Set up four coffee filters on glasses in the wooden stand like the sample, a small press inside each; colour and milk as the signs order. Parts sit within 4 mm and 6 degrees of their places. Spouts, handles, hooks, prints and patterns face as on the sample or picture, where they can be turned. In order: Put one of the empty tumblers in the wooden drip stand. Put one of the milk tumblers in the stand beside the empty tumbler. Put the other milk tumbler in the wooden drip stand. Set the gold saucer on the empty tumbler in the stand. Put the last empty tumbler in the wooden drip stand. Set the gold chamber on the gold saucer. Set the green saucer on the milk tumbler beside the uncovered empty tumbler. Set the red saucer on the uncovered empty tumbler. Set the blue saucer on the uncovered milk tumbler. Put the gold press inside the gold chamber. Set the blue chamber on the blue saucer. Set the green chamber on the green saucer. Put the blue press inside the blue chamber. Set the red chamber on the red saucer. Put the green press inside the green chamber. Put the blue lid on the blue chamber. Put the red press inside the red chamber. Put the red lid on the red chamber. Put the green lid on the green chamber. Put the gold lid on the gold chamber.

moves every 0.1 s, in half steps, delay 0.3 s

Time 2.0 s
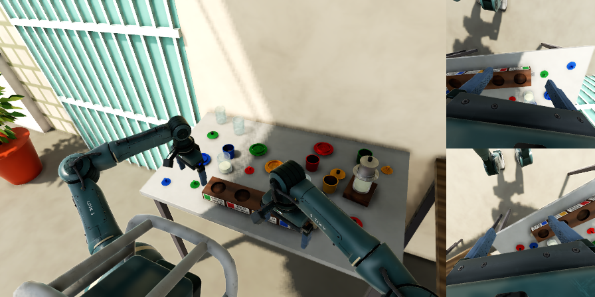C543 R521675348499600500430499571110e559631284 L452684415501600500429500571110e386631378

hold
B501501500
B502503500
B504507500
B506511500
B509515499
B511518499
B513521499
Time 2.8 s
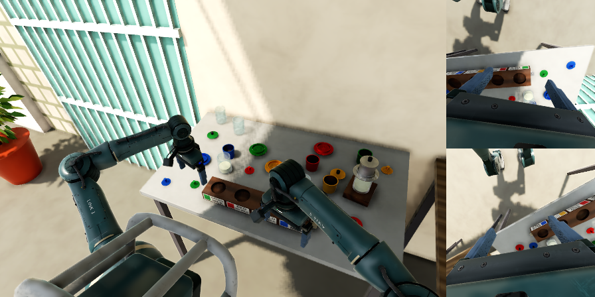C543 R521675349499600500430499571110e559631285 L452684415501600500429500571110e386631380

B515525500
B517528500
B518530499
B520532499
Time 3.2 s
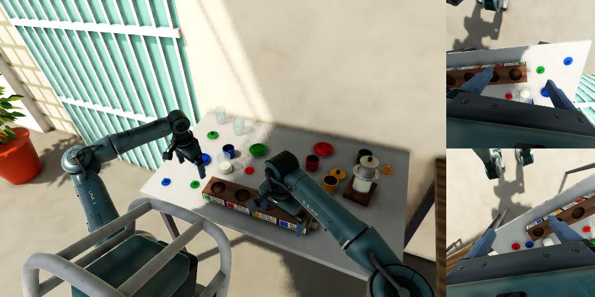C543 R519675357499600500430499571110e557631293 L450684424501600500429500571110e384631388

B521534499
B522536499
B523538499
B524539499
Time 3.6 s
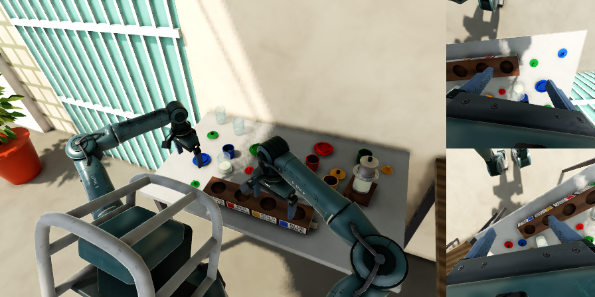C543 R516675369499600500430499571110e554631307 L448684436501600500430500571110e381631402

B525540499
B525541499
B525541499
B524541499
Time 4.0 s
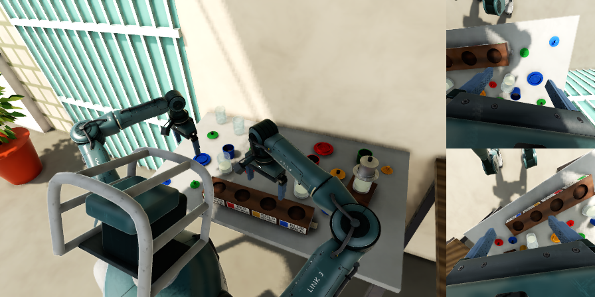C543 R512675389499600500430499571110e549631325 L443684456501600500430500571110e377631420

B524540499
B524539499
B524538499
B523537499
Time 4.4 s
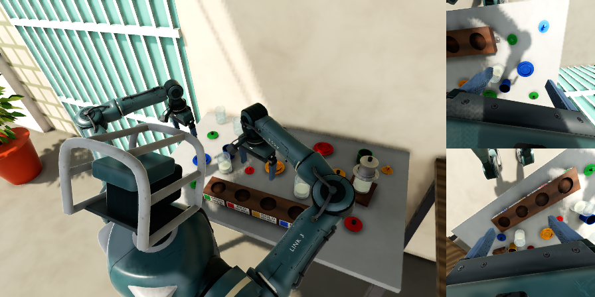C543 R508675408499600500430499572110e545631344 L439684476501600500430500571110e373631440

B521535499
B520533499
B518531499
B517528499
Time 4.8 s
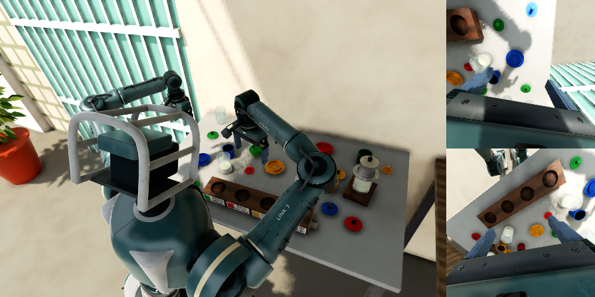C543 R504675424499600500430499572110e541631362 L436684492501600500430500572110e369631458

B515525499
B514522500
B512519500
B510515500
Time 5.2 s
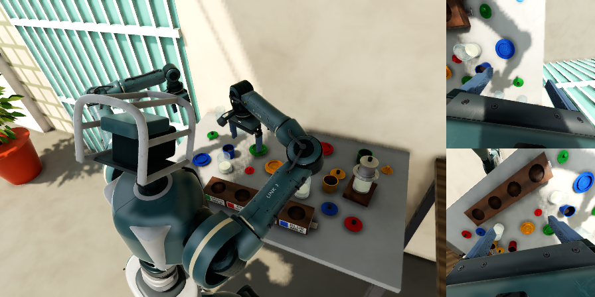C543 R500675441499600500431500572110e537631376 L432684509501600500430500572110e366631473

B507512499
B505508499
B502505500
hold
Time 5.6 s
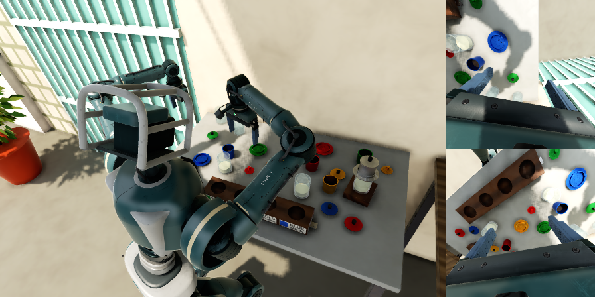C543 R498675451499600500431500572110e535631386 L430684518501600500430500572110e364631483

hold
hold
hold
hold
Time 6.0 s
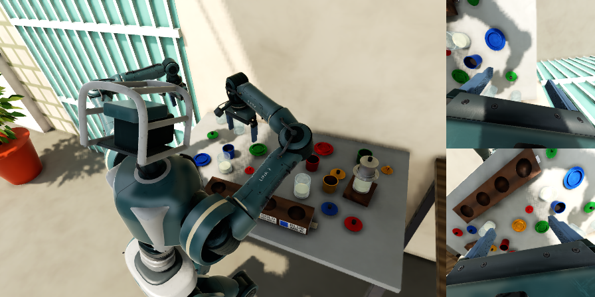C543 R498675453499600500431500572110e535631388 L430684521501600500430500572110e363631485

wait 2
L501498504502500498500
L503494508503502495500
L506490513507504491500
L507484519510504486500
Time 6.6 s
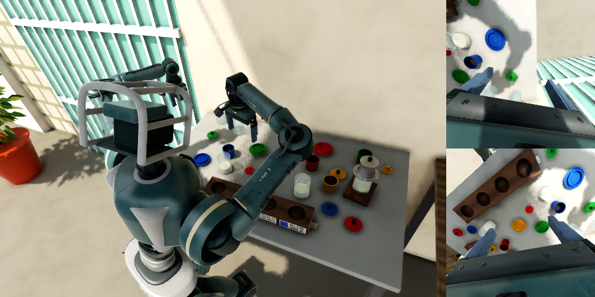C543 R498675453499600500431499572110e535631388 L430684521501600500430500572110e363631485

L511480527513506481500
L512474532517508479500
L515466538522508476500
L515458542525508471500
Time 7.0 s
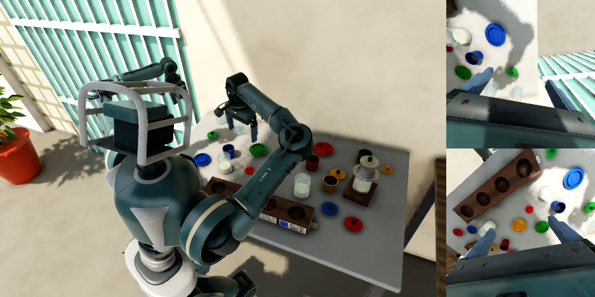C543 R498675453499600500431499572110e535631388 L431682523507600504432502573110e361633485

L514450546529510469500
L513440553533512466500e474534490
L514430554539512465500
L510418555542510462500
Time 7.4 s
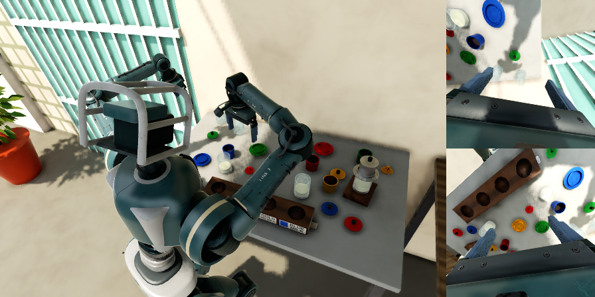C543 R498675453499600500431499572110e535631388 L434675531525595518437502577110e356638484

L504408556546510462500
L498396557552508460500
L491388554556506460500
L486384549558502459500
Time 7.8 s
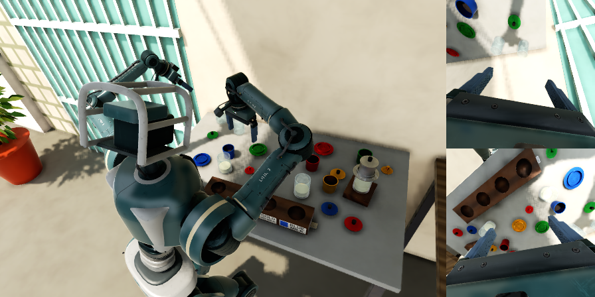C543 R498675453499600500431499572110e535631388 L436663540546581535443498582110e351647482

L482384546556496462500e510562508
L481384542554492460500
L488386537552492459500e523548514
L503406528542492460500e523532514
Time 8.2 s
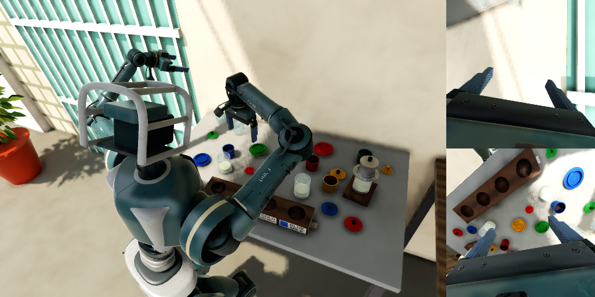C543 R498675453499600500431499572110e535631388 L435641552568547556445483582110e349659482

L522432519528494463500e520518513
L536458510517498467500e514504510
L543476503509504470500e507492507
L544490498506508475500e500488502
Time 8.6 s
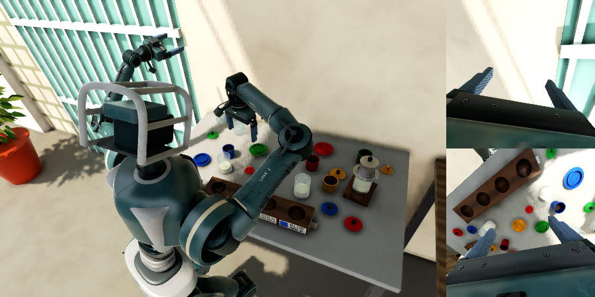C543 R498674453499600500431499572110e534631388 L432615560572499570433473569110e353668484

L542496497504512477500e498480502
L541502491506516479500e498484500
L538504485509516482500e496484501
L539504479514518489500e500486502
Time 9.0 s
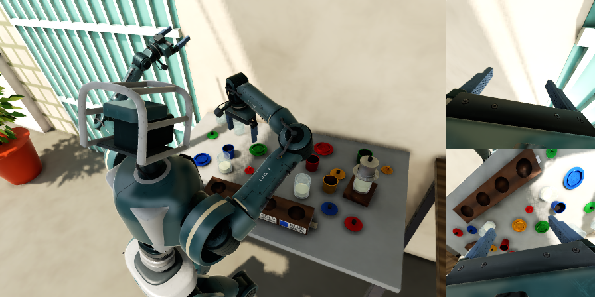C543 R498675453499600500431500572110e535631388 L440609562570477568428482568110e355667486

L540502473524518496500e505492505
L547502465533518502500e514494508
L553498454544516509500e517496513
L568498435556518517500e521494517
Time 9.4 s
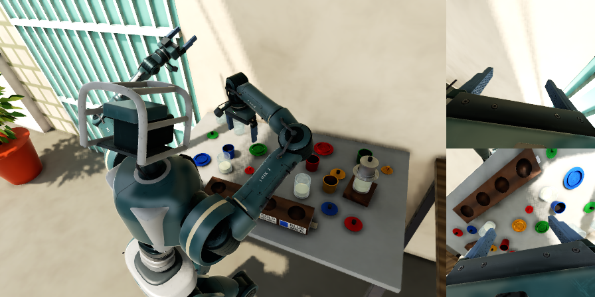C543 R498675453499600500431500572110e535631388 L448609559573464558435486574110e355664486

L574502426563516522500e528494520
L572508426565514523500e530490521
L574516422566516527500e530488519
L573526418566516529500e530482519
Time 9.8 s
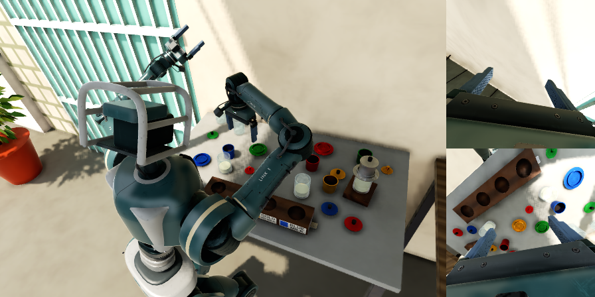C543 R498675453499600500431500572110e535631388 L459609550581454536445461574110e358663488

Re500500500 L569538421567516533500e529476515
Re500502500 L562548426565518535500e527470514
L556558435563518538500e528466511
L545568445562516540500e526464510
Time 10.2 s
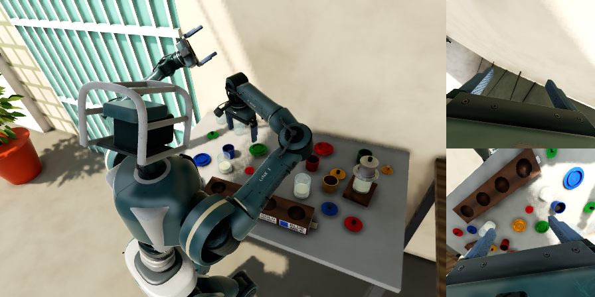C543 R498675453499600500431500572110e535631388 L474612533591460506463422550110e365661492

L533574458560514542500e521464506
L521576472559512545500e521462504
L510576488557510545500e516460501
L498574502555506545500e514460500
